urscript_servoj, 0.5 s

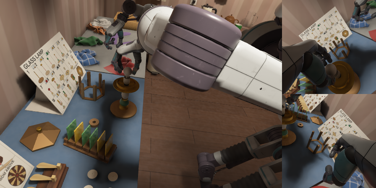R joints 82 63 -38 81 94 -76 -35, 776 -490 968, -4 3 -100, 71 70 -1, 16, tips 24 33 134, 25 83 136, 9 54 93. L joints 139 13 -107 108 69 -69 93, 662 -187 1014, -5 -2 -100, -98 18 4, 44, tips 21 -25 153, 34 -90 154, 9 -90 154. Torso joints 409. Base. Camera 618 587 1481, -4 -79 -61, -99 -5 14
servoj([1.4360, 1.0931, -0.6596, 1.4217, 1.6397, -1.3269, -0.6031]) # right
rq_move(222) # right
set_thumb([0.024, 0.033, 0.134]) # right
set_index([0.025, 0.083, 0.136]) # right
set_middle([0.009, 0.054, 0.093]) # right
servoj([2.4274, 0.2223, -1.8592, 1.8836, 1.2032, -1.2099, 1.6151]) # left
rq_move(160) # left
set_thumb([0.021, -0.025, 0.153]) # left
set_index([0.034, -0.090, 0.154]) # left
set_middle([0.009, -0.090, 0.154]) # left
set_torso([0.409])
set_base([0.000, 0.000, 0.0000])

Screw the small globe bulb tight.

servoj([1.4358, 1.0957, -0.6582, 1.4255, 1.6409, -1.3264, -0.6012]) # right
rq_move(221) # right
set_thumb([0.024, 0.033, 0.133]) # right
servoj([2.4545, 0.0032, -1.8771, 1.6870, 1.4792, -1.6673, 2.3785]) # left
set_thumb([0.021, -0.026, 0.153]) # left
set_index([0.034, -0.091, 0.154]) # left
set_base([0.000, 0.000, -0.0002])
